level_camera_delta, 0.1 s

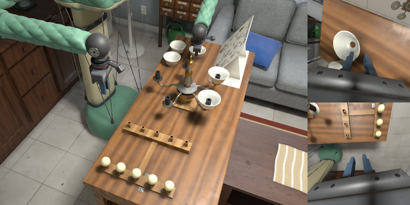R -189 750 804, 0 100 0, -20 0 -98, 22. L 290 1014 1447, 8 92 38, -18 38 -91, 30. Camera 1101, 1 72 70, 100 -1 0

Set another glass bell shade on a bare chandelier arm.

R500500500 L500505503500500500500
